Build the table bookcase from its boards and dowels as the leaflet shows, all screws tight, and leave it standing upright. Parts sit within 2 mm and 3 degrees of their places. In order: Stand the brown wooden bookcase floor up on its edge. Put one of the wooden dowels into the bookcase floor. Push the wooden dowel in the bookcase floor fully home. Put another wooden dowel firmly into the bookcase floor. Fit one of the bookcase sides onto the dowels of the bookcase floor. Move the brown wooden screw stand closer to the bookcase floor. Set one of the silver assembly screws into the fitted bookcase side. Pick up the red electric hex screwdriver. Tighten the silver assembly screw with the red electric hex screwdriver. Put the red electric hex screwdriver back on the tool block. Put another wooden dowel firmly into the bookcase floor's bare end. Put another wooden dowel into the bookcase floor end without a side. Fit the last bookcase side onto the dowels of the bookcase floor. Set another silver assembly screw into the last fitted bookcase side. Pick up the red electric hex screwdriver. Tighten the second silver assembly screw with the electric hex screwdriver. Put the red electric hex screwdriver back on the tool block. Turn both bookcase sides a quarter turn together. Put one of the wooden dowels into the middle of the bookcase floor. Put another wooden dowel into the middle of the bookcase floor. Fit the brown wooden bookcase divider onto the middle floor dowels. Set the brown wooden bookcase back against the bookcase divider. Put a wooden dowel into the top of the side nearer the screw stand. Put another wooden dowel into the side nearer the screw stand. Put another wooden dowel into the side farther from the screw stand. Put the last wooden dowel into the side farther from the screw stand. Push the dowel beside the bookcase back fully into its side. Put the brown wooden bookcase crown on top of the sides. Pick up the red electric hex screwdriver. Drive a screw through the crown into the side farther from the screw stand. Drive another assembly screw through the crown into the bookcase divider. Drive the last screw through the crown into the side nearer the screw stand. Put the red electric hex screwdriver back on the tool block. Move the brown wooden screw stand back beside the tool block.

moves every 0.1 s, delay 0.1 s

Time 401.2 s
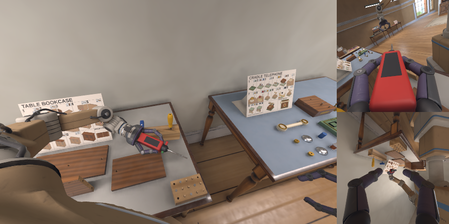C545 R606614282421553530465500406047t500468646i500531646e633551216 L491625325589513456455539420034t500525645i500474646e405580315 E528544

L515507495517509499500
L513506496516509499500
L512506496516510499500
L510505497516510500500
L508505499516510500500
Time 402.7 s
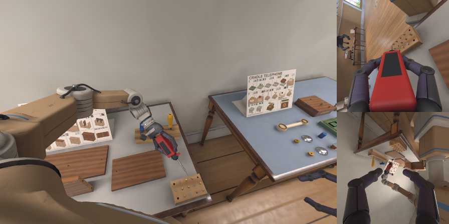C545 R606614282421553530465500406047t500468646i500531646e633551216 L502637328559557442436576510034t500525645i500474646e429565332 E528544

L497500511515511501500
L495499513515511501500
L495498515515512501500
L494498516515512502500
L493496517515512502500
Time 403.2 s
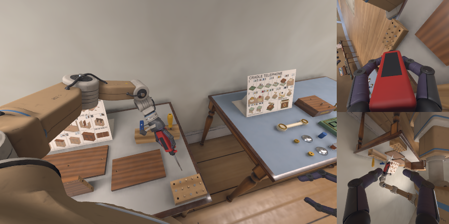C545 R606614282421553530465500406047t500468646i500531646e633551216 L500638335546572449441568543034t500525645i500474646e435558334 E528544

L493495518515512502500
L492494519514512503500
L491492521515512503500
L491490522515512503500
L490489523514512504500
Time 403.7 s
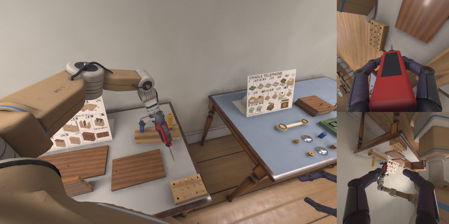C545 R606614282421553530465500406047t500468646i500531646e633551216 L496637347532586461451550571034t500525645i500474646e440549336 E528544

L489488524514512505500
L489487525514512505500
L488484526514512505500
L487482526514512505500
L487480526514512505500
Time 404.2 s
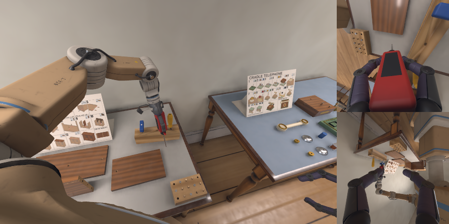C545 R606614282421553530465500406047t500468646i500531646e633551215 L490631361518596479467526591034t500525645i500474646e445539336 E528544

L487478527513511506500
L487478526512510506500
L488482522511509506500
L491494515509506504500
L494505508505504502500
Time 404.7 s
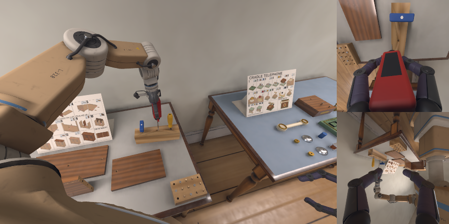C545 R606614282421553530465500406047t500468646i500531646e633551216 L483622376505600498484503599034t500525645i500474646e447532335 E528544

L496511503502502501500
L499511500
L499506498
hold
hold
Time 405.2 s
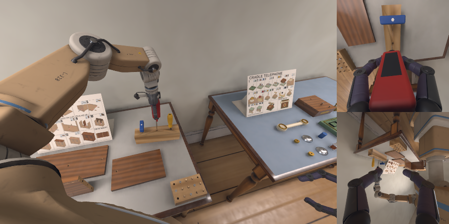C545 R606614282421553530465500406047t500468646i500531646e633551215 L483627377504600501486500599034t500525645i500474646e448535335 E528544

L498498498
hold
hold
hold
L498499498501501499500
L498501498501503499500
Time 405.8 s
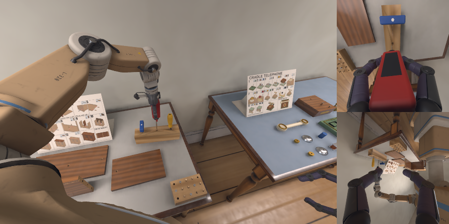C545 R606614282421553530465500406047t500468646i500531646e633551215 L482627378504600501486500599034t500525645i500474646e447535336 E528544

L497502498501504499500
L497503499501505499500
L497504499501504498500
L497504499501503499500
L497504498500502499500
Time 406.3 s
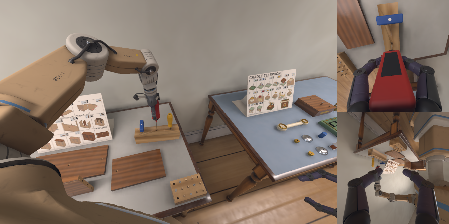C545 R606614282421553530465500406047t500468646i500531646e633551215 L482630378507600503493498600034t500525645i500474646e445537336 E528544

L499503498
hold
hold
hold
L498498498
L498500498
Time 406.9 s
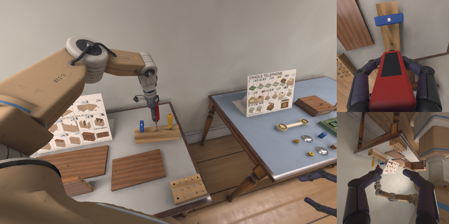C545 R606614282421553530465500406047t500468646i500531646e633551215 L482632378507600502495498600034t500525645i500474646e445538336 E528544

L499502498
L499502499
L499501499
L499501498501500501500
L499501498
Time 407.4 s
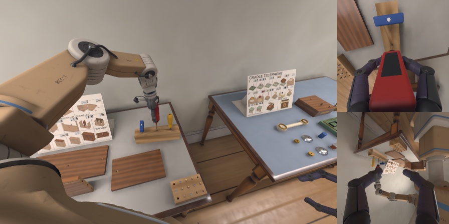C545 R606614282421553530465500406047t500468646i500531646e633551215 L482634378507600503495498600034t500525645i500474646e446539336 E528544

L498502498
hold
hold
hold
L499502499
L499507499
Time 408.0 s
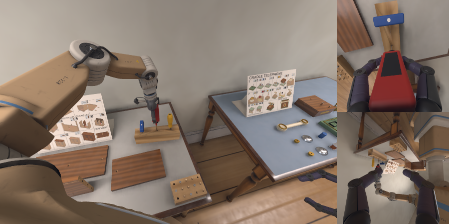C545 R606614282421553530465500406047t500468646i500531646e633551215 L481635378506600503495497600034t500525645i500474646e446540336 E528544

L499512498
L499514498500500499500
L499515498
L499513499
L499511498
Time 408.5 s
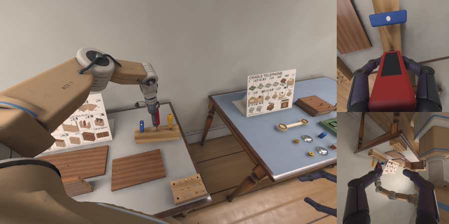C545 R606614282421553530465500406047t500468646i500531646e633551215 L482643378507600503495498600034t500525645i500474646e448546336 E528544

L499508498
L498505498
L499503499
hold
hold
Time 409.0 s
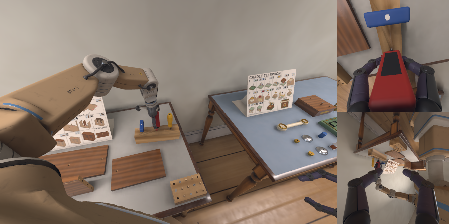C545 R606614282421553530465500406047t500468646i500531646e633551215 L482648378507600503495498600034t500525645i500474646e450549335 E528544

hold
L499498498t500478492i500533487
Lt500499500i500501500
Lt500502500i500498500
L498498499t500504500i500497500
Lt500511500i500491500
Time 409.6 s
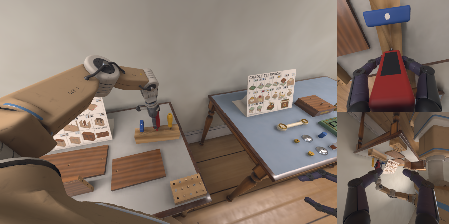C545 R606614282421553530465500406047t500468646i500531646e633551216 L482648378507600503495498600040t500527646i500471646e449549335 E528544

Lt500514500i500487500
Lt500510500i500489500
Li500495500
hold
hold
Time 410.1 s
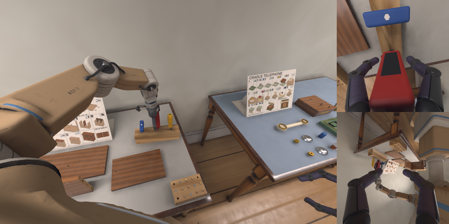C545 R606614282421553530465500406047t500468646i500531646e633551216 L482648378507600503495498600065t500540646i500459646e449549335 E528544

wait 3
R498496499 L499494498
R498494499 L499488498
R498491499 L498482498i500501500
R498488499 L498476498499500500500
R498485499 L498471498
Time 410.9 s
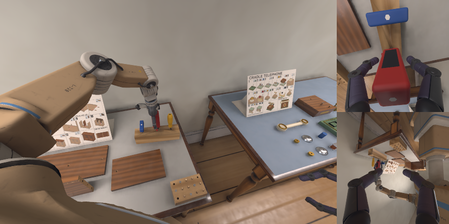C545 R606612282421553530465500406047t500468646i500531646e633549215 L481642378507600503495497600064t500540646i500459646e447544336 E528544

R498484499 L498466498
R498483499 L498462498
R498482499 L499461498
R498484498 L499467499
R498488499 L499477498
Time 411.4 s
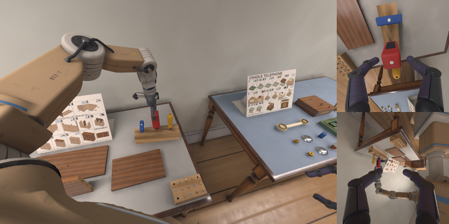C545 R606604282421553530465500406047t500468646i500531646e634546213 L482624378507600503495498600064t500540646i500460646e444532336 E528544

R498493499 L499488498
L498495499
hold
hold
hold
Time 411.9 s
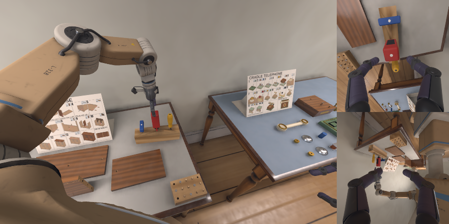C545 R606602282421553530465500406047t500468646i500531646e634545212 L482619378507600502495498600064t500540646i500460646e444531336 E528544

B497503503
L499499498 B492508507
R496498499 B486514512
B481519518
B475524523
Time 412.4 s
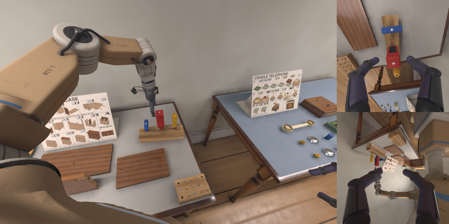C545 R606602282421553530465500406047t500468646i500531646e633545212 L481619378507600502495498600064t500540646i500460646e442530336 E528544

B469529527
B464534532
B461537535
B457540538
B454543541
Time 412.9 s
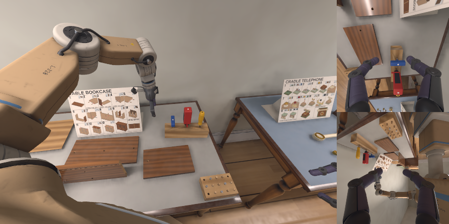C545 R606602282421553530465500406047t500468646i500531646e634545212 L481619378507600502495498600064t500540646i500460646e443530335 E528544

B453545542
B452546543
B451546544
B450546544
B452544542
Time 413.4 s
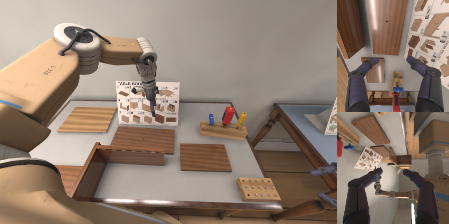C545 R606602282421553530465500406047t500468646i500531646e634545212 L482620378507600502495498600064t500540646i500460646e444531335 E528544

B455542540
B457540539
B461537536
B465534532
B469530527
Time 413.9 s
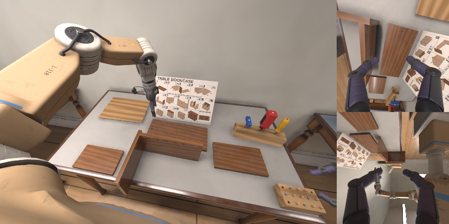C545 R607602282421553530465500406047t500468646i500531646e635545213 L482620378507600502495498600064t500540646i500460646e445531336 E528544

B474525522
B480519518
B486514513
B492508508
hold
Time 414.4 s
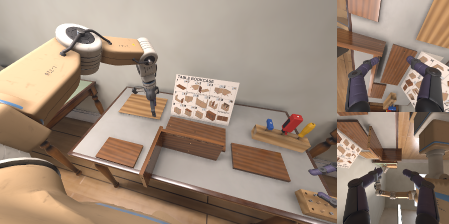C545 R607602282421553530465500406047t500468646i500531646e635545214 L482620378507600502495498600064t500540646i500460646e445531336 E528544

hold
hold
hold
hold
hold
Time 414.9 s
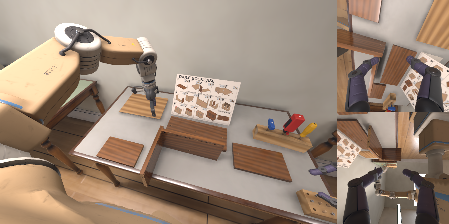C545 R606602282421553530465500406047t500468646i500531646e634545213 L482619378507600502495498600064t500540646i500460646e444531336 E528544

hold
hold
hold
R498502499e499504504 L499502498e504507500
R498508499e499509504 L498508498e504514500
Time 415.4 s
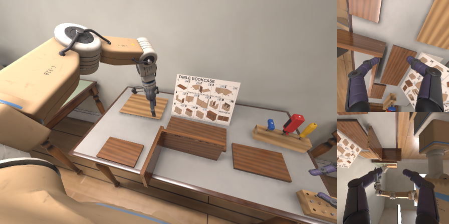C545 R606602282421553530465500406047t500468646i500531646e634545213 L482619378507600502495498600064t500540646i500460646e444531336 E528544

R498513499e499515504 L498514499e504521501
R498517499e499519505 L499518499e504524501
R498522499e499522505 L499522498e504527501
R498526499e499525505 L498526498e504530501
R498525499e499525505 L498525499e504529501
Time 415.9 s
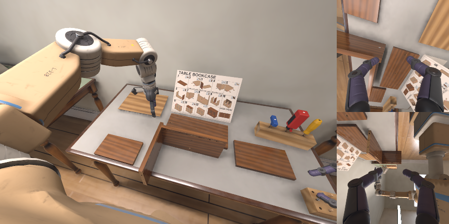C545 R606603282421553530465500406047t500468646i500531646e634546213 L481621378507600502495498600064t500540646i500460646e443533336 E528544

R498521499e499523504 L499522498e504526501
R498519499e500521504 L499519498e504524501
R499520498e500521504 L499520498e504525501
R499520498e500521504 L499520499e504525501
R498520499e499522504 L498521499e504525501
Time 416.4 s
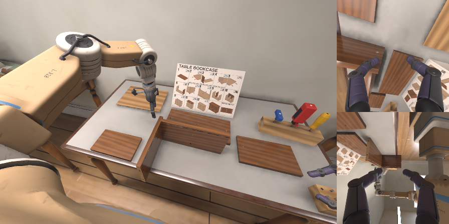C545 R606604281421553530465500406047t500468646i500531646e634546212 L481621377507600502495498600064t500540646i500460646e443535336 E528544

R498519499e499521504 L498519499e504523501
R498518499e500520504 L498519498e504522501
R498516499e500519504 L499517498e503521501
R498517499e500519504 L499517498e504522501
R499516499e500518504 L499516499e504521501
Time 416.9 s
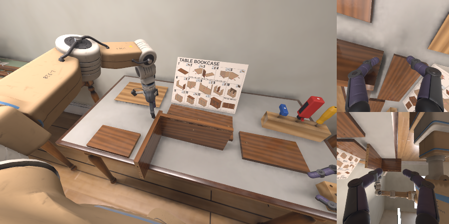C545 R606604281421553530465500406047t500468646i500531646e634547212 L481621377507600502495498600064t500540646i500460646e442536336 E528544

R499519499e500521504 L499520499e504523501
R498520499e500523504 L499521498e503525501
R498520499e500522504 L499520498e503524501
R498518499e500520503 L499518499e503522501
R498518499e500521503 L499518499e503523501
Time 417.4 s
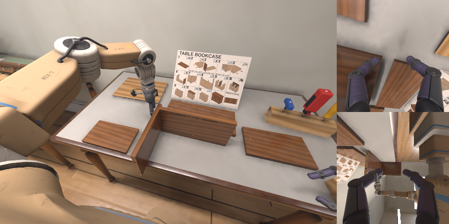C545 R605604280421553530465500406047t500468646i500531646e634547211 L481621376507600502495498600064t500540646i500460646e441537336 E528544

R499518499e500521504 L499519498e503524501
R499518499e500521504 L498518498e502524501
R498513499e501519502 L499513499e502521501
R498508499e501515502 L499508499e502516501
Re500507504 Le504509500
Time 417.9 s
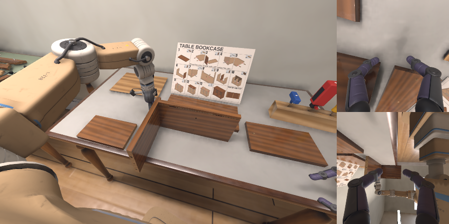C545 R605602279421553530465500406047t500468646i500531646e634546209 L480619375507600502495498600064t500540646i500460646e440537336 E528544

hold
hold
hold
hold
E499500
E484500
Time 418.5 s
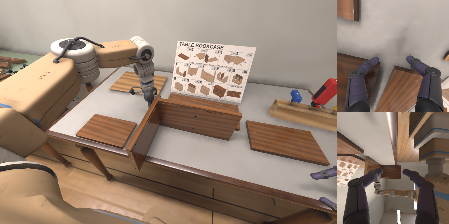C545 R605601279421553530465500406047t500468646i500531646e634546209 L480619375507600502495498600064t500540646i500460646e440537336 E528544

E456500
E422500
E395500
L499499498 E383500
E389500
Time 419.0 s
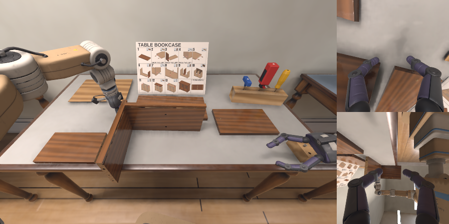C545 R578601315415553497503500400047t500468646i500531646e632546262 L426619356506600505457498590064t500540646i500460646e404537304 E505544

E414500
hold
hold
hold
hold
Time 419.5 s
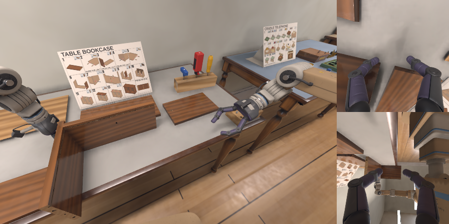C545 R550601334420553472533500405047t500468646i500531646e617546299 L392619329504600506432498573064t500540646i500460646e386537272 E488544

hold
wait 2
R502499500503499498500t500507501i500493501
R505498502507497495500t500511501i500489501
R508497504510495492500t500511500i500489500
R511497506513493490500t500504499i500494499e495480504
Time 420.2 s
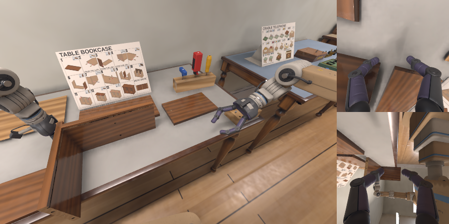C545 R551601335423559474536505407032t500476646i500524647e616544300 L392619328504600506432498573064t500540646i500460646e386537272 E488544

R512497507514493489500t500518493i500475489
R512497507514493488500t500505499i500493498
R512498506514493488500t500517493i500476489e498484501
R512498506514493489500t500494503i500508505e500483499
R512497506514493489500t500507498i500490497
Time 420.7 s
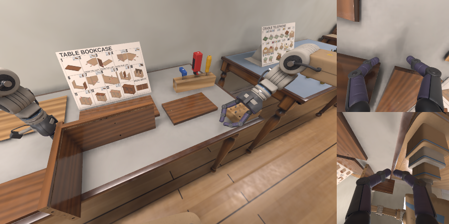C545 R558601340440578482550519416000t500491642i500504640e617534299 L392619328504600506432498573064t500540646i500460646e386538272 E488544

R512497507514493489500t500493504i500512506
R512498507515493489500
R512498506515493488500t500493503
R512498506514493488500
R512498507514493488500
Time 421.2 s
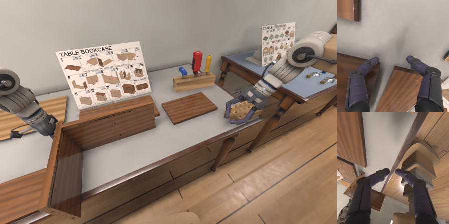C545 R565601345459591499565528429015t500484646i500515647e619530297 L392619328504600506432498573064t500540646i500460646e386537272 E488544

R513498507514493489500
R513498506514493489500
R512499506514493489500
R512498506515493489500
R512498506515493489500
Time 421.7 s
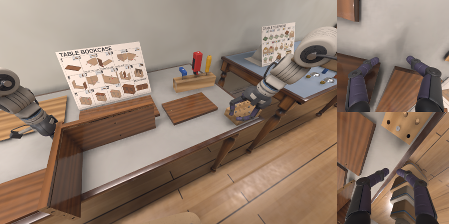C545 R573601350477596519579529447016t500483646i500516647e622529293 L392619328504600506432498573064t500540646i500460646e386537272 E488544

R512499506514493489500
R513499507514493488500
R512499506514493489500
R512499506515493489500
R513499506515493489500
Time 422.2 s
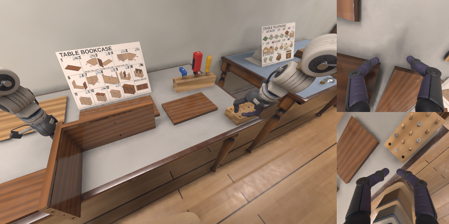C545 R580601354492591542591524465016t500483646i500516647e626530289 L392619328504600506432498573064t500540646i500460646e386537272 E488544

R513499506514493489500
R513500506514493489500
R513500506514493489500
R513499507515493489500
R511499506514494490500
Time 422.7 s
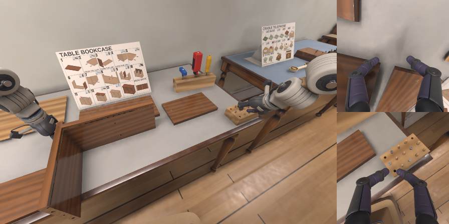C545 R588601359502577564598511483016t500483646i500516647e630535284 L392619328504600506432498573064t500540646i500460646e386537272 E488544

R510500505512495491500
R508504503509496494500
R505508502506497496500
R503510500504498497500
R501510499
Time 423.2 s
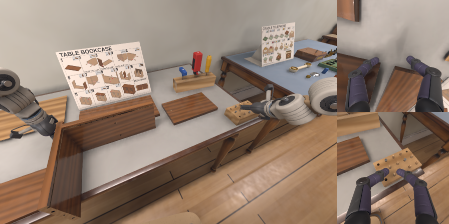C545 R592604362506565576600500491016t500483646i500516647e633540279 L392619328504600506432498573064t500540646i500460646e386538272 E488544

R500506498
hold
hold
R499498499
hold
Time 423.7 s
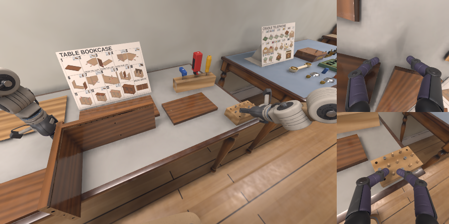C545 R592607362506564576600500492016t500483646i500516647e634541279 L392619328504600506432498573064t500540646i500460646e386538272 E488544

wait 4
R499498499
hold
hold
hold
R500502501
R502506502
R502507502
R502507501
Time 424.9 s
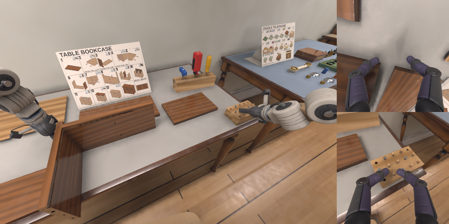C545 R593609363506564576600500492016t500483646i500516647e633541279 L392619328504600506432498573064t500540646i500460646e386538272 E488544

R501506500
R500506499
R499504499500500501500
R499502499
hold
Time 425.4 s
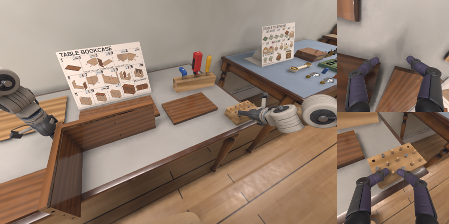C545 R593612364506564576600501492016t500483646i500516647e633542280 L392619328504600506432498573064t500540646i500460646e386538272 E488544

hold
hold
Rt500505500i500495500
hold
Rt500505500i500495500
Rt500505500i500494500
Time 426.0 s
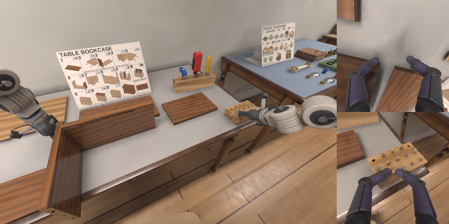C545 R593613363506564576600501492007t500488646i500512647e633542279 L392619328504600506432498573064t500540646i500460646e386538272 E488544

Rt500505500i500494500
Rt500502499i500497499
Rt500504497i500492496
Rt500506496i500489494
Ri500490495
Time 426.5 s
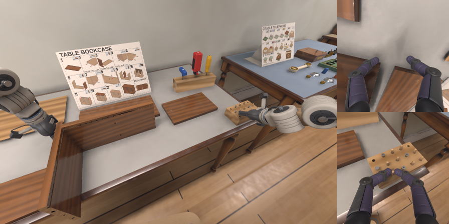C545 R593613363506564576600501492004t500490646i500510647e633542279 L392619328504600506432498573064t500540646i500460646e386538272 E488544

Rt500507498
hold
hold
hold
R500492499 L500499498501500499500t500495500i500505500
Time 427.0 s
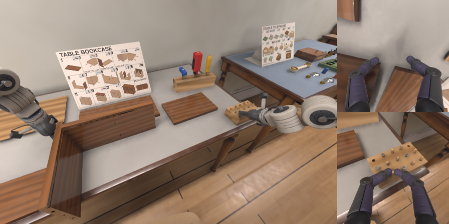C545 R593613363506564576600501492003t500490646i500510646e633542279 L392619328504600506432498573064t500540646i500460646e386538272 E488544

R500484499 L500498498502501499500
R499476499 L499498497503502498500t500495500i500505500e493497495
R497471499499501501500 L499498496504503497500t500495500i500505500
R493473500495502505500 L500498496505504497500i500505500
R488476500491504508500 L500498496506504496500t500496500i500505500
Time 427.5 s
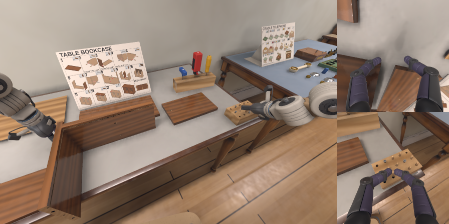C545 R592601364504567575600504491003t500490646i500510646e633539280 L392619328508599512435496576050t500533646i500467647e381537268 E488544

R483480500488506511500 L499498494507504496500t500496500i500505500
R478482500487507512500 L500497494507504495500t500496500i500505500
R472484500487507512500e478479527 L500497493507505495500t500496500i500505500
R468486500487507512500 L500497493507505495500t500496500i500505500
R465488500487507512500 L500498492507505495500t500496500i500505500
